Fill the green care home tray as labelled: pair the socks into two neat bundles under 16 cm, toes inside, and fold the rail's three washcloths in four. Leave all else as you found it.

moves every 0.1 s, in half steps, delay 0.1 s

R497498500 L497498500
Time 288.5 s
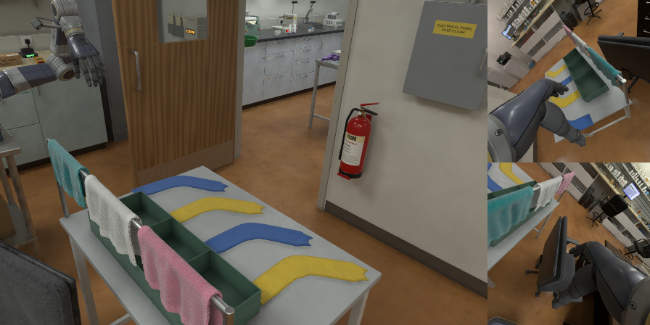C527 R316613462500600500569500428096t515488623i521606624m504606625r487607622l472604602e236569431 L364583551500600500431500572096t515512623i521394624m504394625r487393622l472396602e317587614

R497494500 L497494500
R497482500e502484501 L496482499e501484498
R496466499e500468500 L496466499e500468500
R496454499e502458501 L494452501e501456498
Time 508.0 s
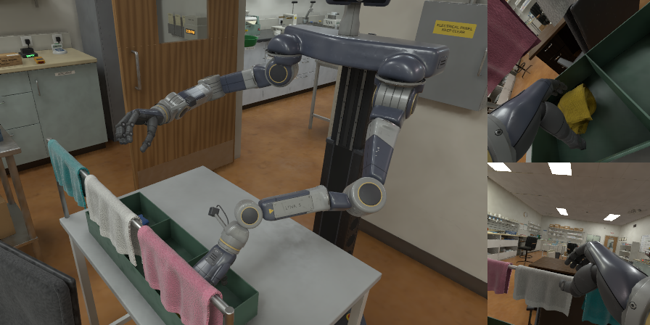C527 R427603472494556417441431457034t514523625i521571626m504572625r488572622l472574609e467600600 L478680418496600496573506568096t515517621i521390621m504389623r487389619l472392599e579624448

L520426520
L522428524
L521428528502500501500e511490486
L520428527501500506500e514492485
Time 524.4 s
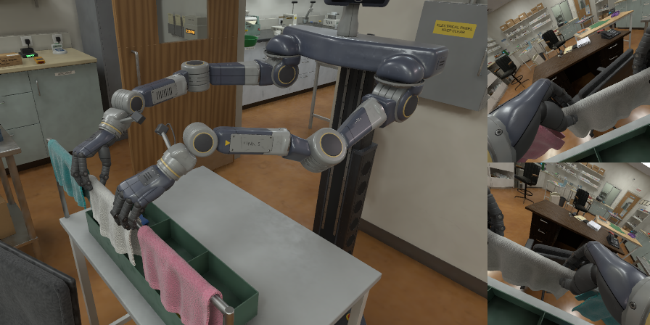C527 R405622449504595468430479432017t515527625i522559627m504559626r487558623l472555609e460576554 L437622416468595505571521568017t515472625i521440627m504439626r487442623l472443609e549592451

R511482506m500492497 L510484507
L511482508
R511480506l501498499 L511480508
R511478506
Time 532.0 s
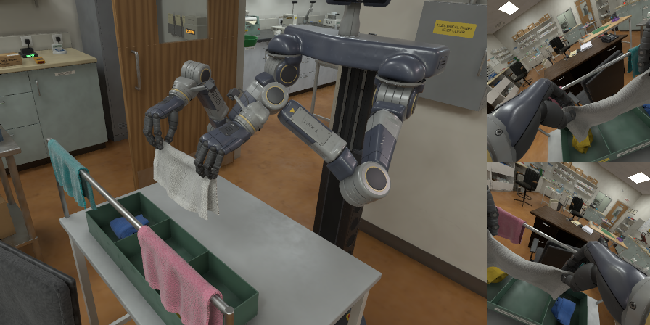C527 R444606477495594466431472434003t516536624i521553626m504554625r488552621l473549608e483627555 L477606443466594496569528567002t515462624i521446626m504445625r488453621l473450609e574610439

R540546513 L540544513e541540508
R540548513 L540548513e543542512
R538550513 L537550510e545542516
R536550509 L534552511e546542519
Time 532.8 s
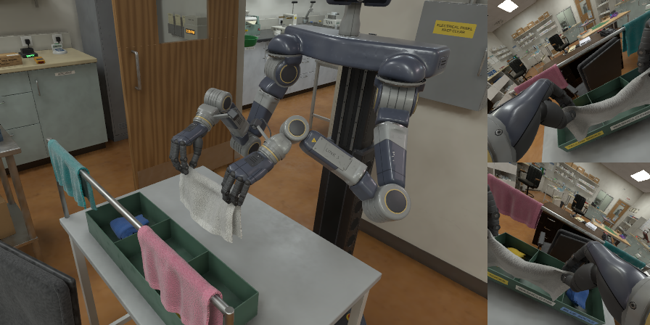C527 R460628481495594466430473433003t516536624i521553626m504554625r488552621l473549608e504643565 L493628448466594496569528567002t515462624i521446626m504445625r488453621l473450609e593627446

R520554503 L520554503
R516554502 L516554502
R513554502 L513554502e534524531
R512552504 L512552501e533520530
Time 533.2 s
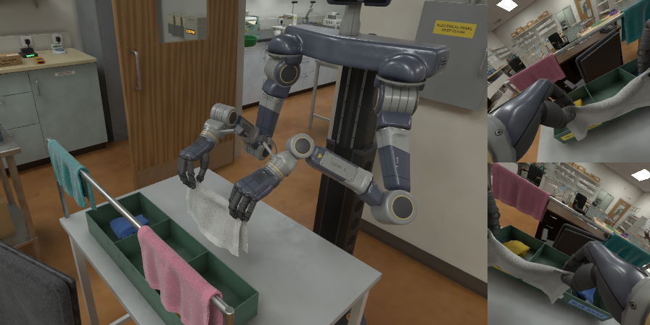C527 R464640481495594466431473433003t516536624i521553626m504554625r488552621l473549608e516647570 L497640448466594496569527567002t515462624i521446626m504445625r488453621l473450609e602635454

R510550503 L510548500e527520530
R509544502 L509544502e523518530
R507538500 L507538500e519514524
R506532499 L504532501e516510519
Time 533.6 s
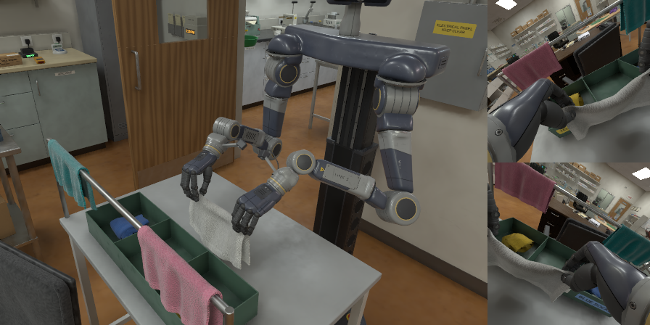C527 R466651482495594467431473433003t516536624i521553626m504554625r488552621l473549608e525648573 L499651448466594496569527567002t515462624i521446626m504445625r488453621l473450609e608639461

R504524501 L504526501e510506513
R502518501 L504518501e508504509
R502512501 L503512500
R502506501 L502506501
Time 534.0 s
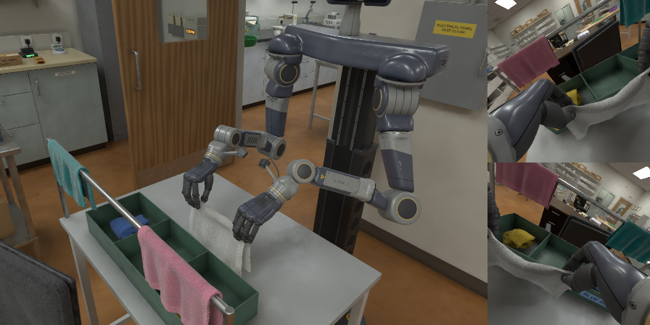C527 R467657481495594467431473433003t516536624i521553626m504554625r488552621l473549608e528649575 L500657448466594496569527567002t515462624i521446626m504445625r488453621l473450609e611641464

R502502501
hold
hold
hold
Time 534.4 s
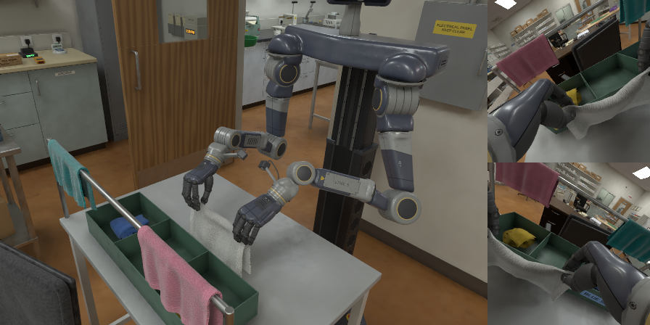C527 R467658481495594467431473433003t516536624i521553626m504554625r488552621l473549608e529649575 L500658448467594496569527567002t515462624i521446626m504445625r488453621l473450609e611641465

hold
R499500502 L499498502
hold
L499500502
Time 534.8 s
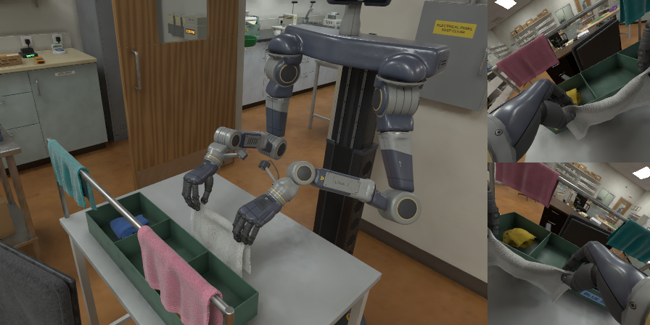C527 R467658481495594467431473433003t516536624i521553626m504554625r488552621l473549608e529649575 L499658448466594496569527567002t515462624i521446626m504445625r488453621l473450609e611641465

hold
L502498501499500502500
hold
hold
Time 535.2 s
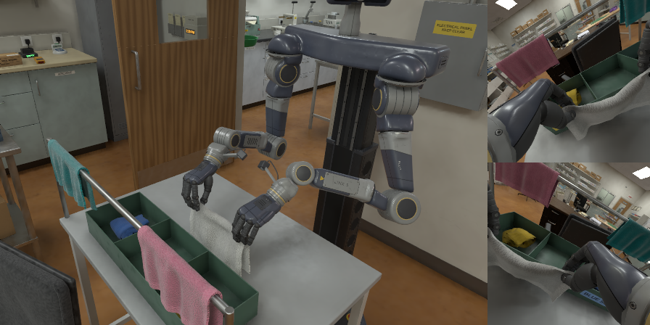C527 R467658481495594467431473433003t516536624i521553626m504554625r488552621l473549608e529649575 L499658448466594496569528567002t515462624i521446626m504445625r488453621l473450609e611641465

hold
hold
hold
hold
hold
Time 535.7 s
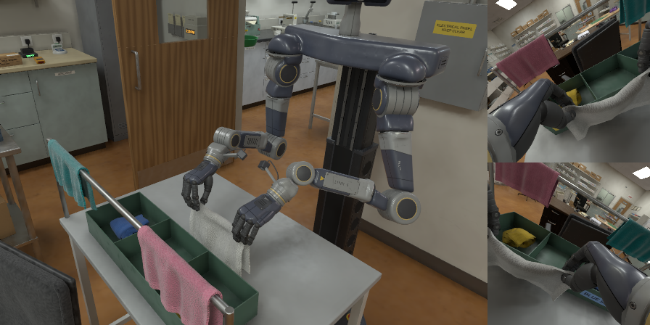C527 R467658481495594467431473433003t516536624i521553626m504554625r488552621l473549608e529649575 L499658448466594496569528567002t515462624i521446626m504445625r488453621l473450609e611641465

hold
hold
hold
Le497504508
Le494514528
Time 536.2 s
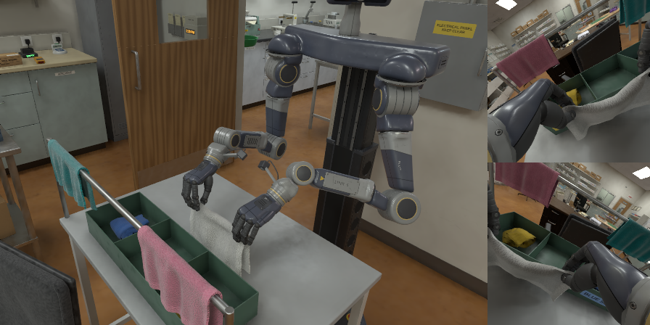C527 R467658481495594467431473433003t516536624i521553626m504554625r488552621l473549608e529649575 L499658448466594496569528567002t515462624i521446626m504445625r488453621l473450609e611641465

Le490520543
Le490518547
Le490514543
R502502504 L503502502
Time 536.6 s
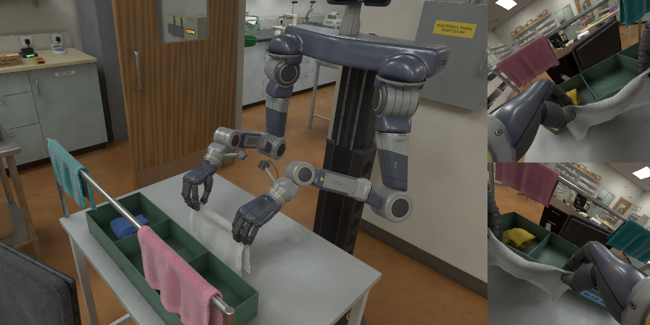C527 R467658481495594466431473433003t516536624i521553626m504554625r488552621l473549608e529649575 L499658448466594496569528567002t515462624i521446626m504445625r488453621l473450609e609645473

R504504505 L503504502e498506519
R506508505 L506508505
R510512507499500502500 L510514510
R512520514 L515518514499500502500
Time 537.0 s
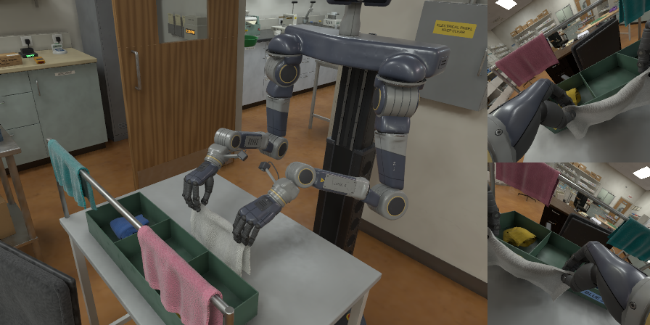C527 R467660482495594466431473433003t516536624i521553626m504554625r488552621l473549608e530649575 L500660449466594496569528567002t515462624i521446626m504445625r488453621l473450609e609646479

R517524518499500502500 L518524516
R520526520499500502500 L520528520499500502500
R522528521499500502500 L523530522499500502500
R523530522498500503500 L522528521498500503500e469486654
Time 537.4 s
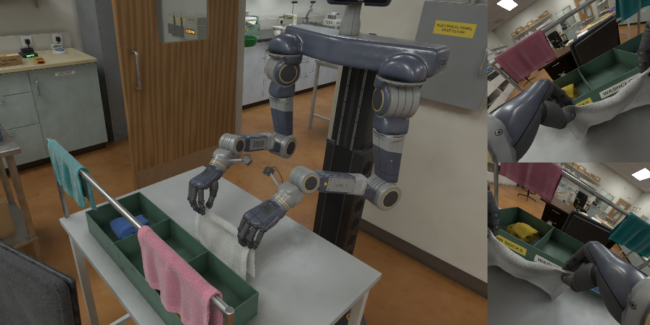C527 R471666485494594466431471434003t516536624i521553626m504554625r488552621l473549608e538648578 L503666452465594496569529566002t515462624i521446626m504445625r488453621l473450609e610649495

R525530524498500503500 L523528522496500502500
R525530524496500502500 L525530524496500502500
R525528524495500504500 L526530525496500505500
R528528523496500505500 L528530523496500505500
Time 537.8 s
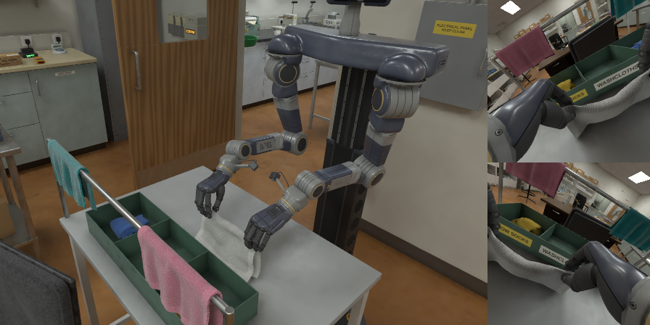C527 R476672490492593463431468434003t516536624i521553626m504554625r488552621l473549608e550646581 L508672457463593493568532566002t515462624i521446626m504445625r488453621l473450609e606645522

R528528523498500503500 L526528525496500502500e528484533
R526526525498500503500 L526526525496500502500e534488521
R526526525498500503500 L526526525498500503500e536486519
R529526524498500503500 L528526526498500503500e534484518
